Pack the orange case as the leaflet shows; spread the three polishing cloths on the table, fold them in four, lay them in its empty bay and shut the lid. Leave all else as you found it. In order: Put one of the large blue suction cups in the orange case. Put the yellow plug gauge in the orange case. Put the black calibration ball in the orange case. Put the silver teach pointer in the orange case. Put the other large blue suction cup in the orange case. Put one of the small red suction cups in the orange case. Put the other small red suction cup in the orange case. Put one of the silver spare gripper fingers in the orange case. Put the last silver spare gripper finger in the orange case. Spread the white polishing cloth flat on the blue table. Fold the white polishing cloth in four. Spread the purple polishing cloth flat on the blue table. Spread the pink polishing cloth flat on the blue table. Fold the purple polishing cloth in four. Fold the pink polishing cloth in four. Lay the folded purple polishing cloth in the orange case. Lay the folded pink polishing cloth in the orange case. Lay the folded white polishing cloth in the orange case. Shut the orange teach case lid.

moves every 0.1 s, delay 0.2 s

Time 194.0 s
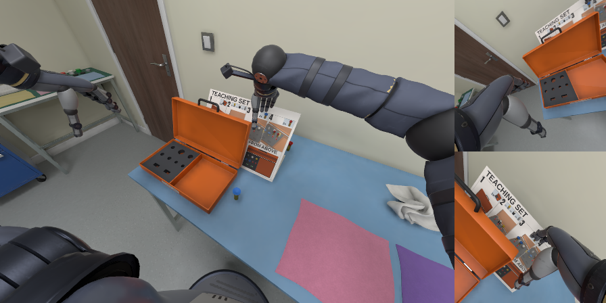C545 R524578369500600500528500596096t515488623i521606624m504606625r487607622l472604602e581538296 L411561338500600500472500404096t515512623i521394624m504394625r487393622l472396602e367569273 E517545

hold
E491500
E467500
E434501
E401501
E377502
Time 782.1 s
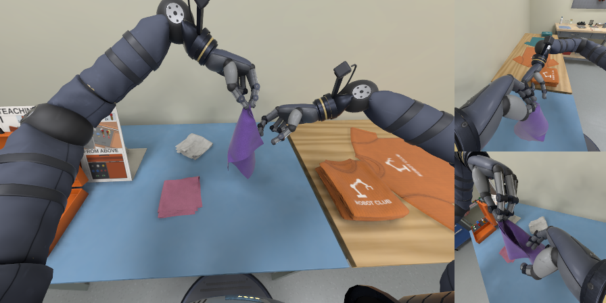C546 R527573335434557451446511584040t515520624i523574625m506575625r490540566l479539560e626558281 L510550337529581449413500451000t516458622i523445624m506446624r490457556l478458551e416549311 E497546

hold
hold
R494503497501501500500
R488505495t500501500e499497501 Le500499500
R487507493t499500500i500499500m500499500
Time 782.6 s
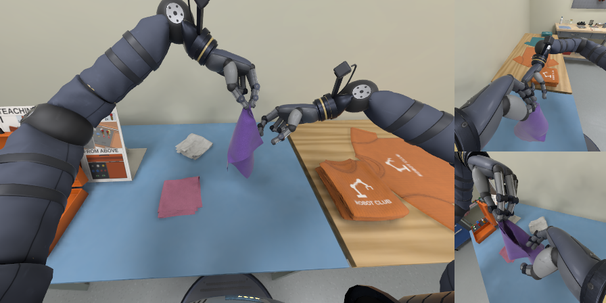C546 R527573335434557451446511584040t515520624i523574625m506575625r490540566l479539560e626558281 L510550337529581449413500451000t516458622i523445624m506446624r490457556l478458551e416549311 E497546

R490507494t500503500i500497500m500497500
R493506495t500504500i500499500m500499500
R496504497t500502500i500498500m500498500
Rt500503500i500498500
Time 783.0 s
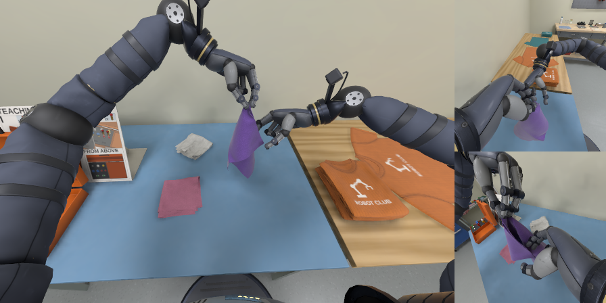C546 R522576333434557452447510584038t515521624i523573625m506574625r490540566l479539560e626557281 L510550338529581449413500451000t516458622i523445624m506446624r490457556l478458551e416549311 E497546

Rt500508498i500495499m500496499r500500497l500500498
Rt500501500i500499500m500499500r500500499l501500500
Rt500504500i500498500m500498500r500500499l500500499
Rt500500501i500497501m500497501r500500502l500500501
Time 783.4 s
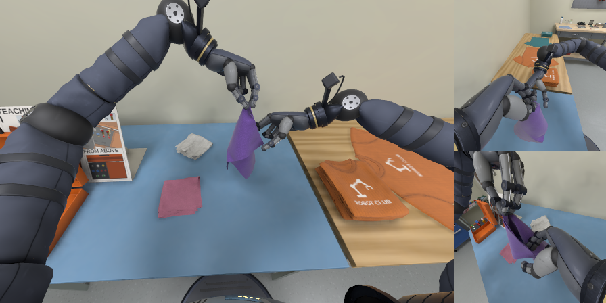C546 R521577332434557452447510584030t515525624i523570625m506571625r490540566l479539559e625558281 L510550337529581449413500451000t516458622i523445624m506446624r490457556l478458551e416549311 E497546

Rt500502501
Ri500496500m500496500r500500501
Rt500504499m500498499
Rt501509498i500495499m500496499r500500497l500500498
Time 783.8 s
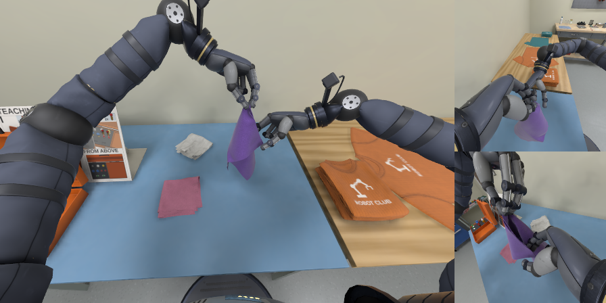C546 R521577332434557452447510584025t515528624i523567626m506568625r490540566l479539559e625558281 L510550337529581449413500451000t516458622i523445624m506446624r490457556l478458551e416549311 E497546

Rt500504500i500495500m500496500r499500500l501500500
Rr500500501
Rt499500501i500496500m500497501l500500501
Rt499503500i500495500m500496500
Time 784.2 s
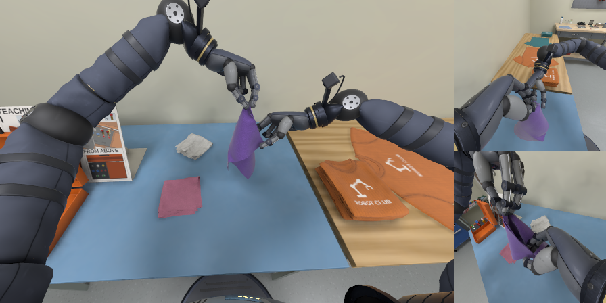C546 R521577332434557452447510584013t516534623i523562625m506564624r490540565l479539558e625558281 L510550337529581449413500451000t516458622i523445624m506446624r490457556l478458551e416549311 E497546

Rt500504500i500495500m500495500
Rt500504500i500495500m500495500
Rt500504500i500495500m500495500
Rt500504500i500495500m500495500
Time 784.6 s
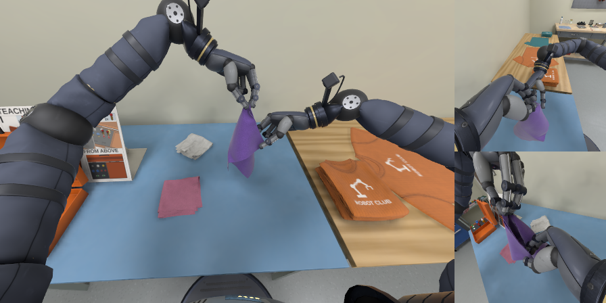C546 R521577332434557452447510584007t515536624i524557625m506559625r490540566l478539559e625558281 L510550337529581449413500451000t516458622i523445624m506446624r490457556l478458551e416549311 E497546

Rt500504500i500495500m500495500
Rt500506500i500494499m500495500
Rt500508499m500494499
Rt500504499m500493499
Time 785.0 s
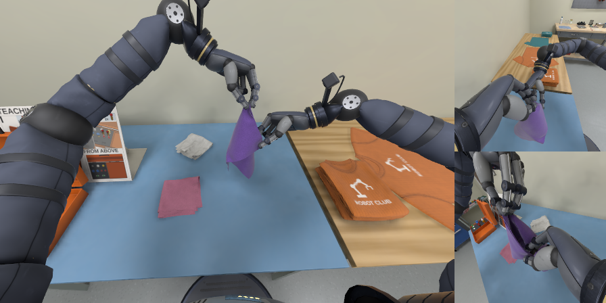C546 R521577332434557452447510584001t515538625i524552626m506554626r490540566l478539559e625558281 L510550337529581449413500451000t516458622i523445624m506446624r490457556l478458551e416549311 E497546

Rt500510497i498494498m500495497r500500499
Rt501517495i497492497m499493496r500500497l501501498
Rt501522492i496490496m499491494
Rr500500497l501501497
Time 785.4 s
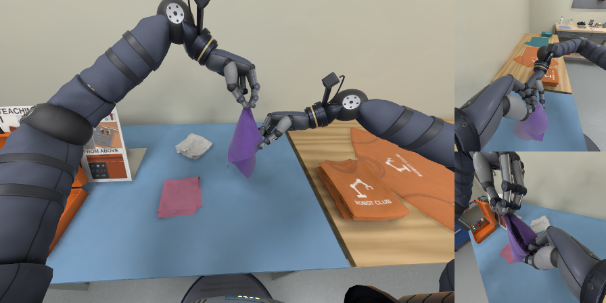C546 R521577332434557452447510584000t515536626i525550626m507552627r490540566l478539559e625558281 L510550337529581449413500451000t516458622i523445624m506446624r490457556l478458551e416549311 E497546

Rr500500497
Rr500500497l500500498
Rr500500497l500500498
Rr500500497l500500498
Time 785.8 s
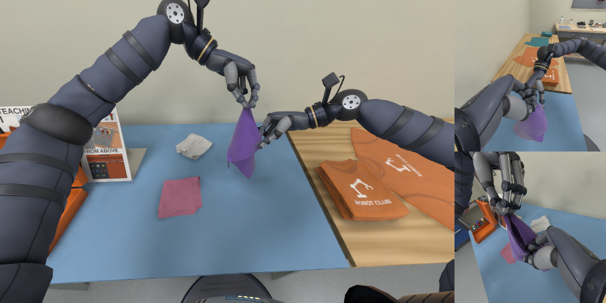C546 R521577332434557452447510584000t516538626i524551626m508552626r490540562l479540556e625558281 L510550337529581449413500451000t516458622i523445624m506446624r490457556l478458551e416549311 E497546

Rl500501498
Rr500501497l500501498
Rl500501498
Rl500501498
Rr499501499
hold
Rr500501499
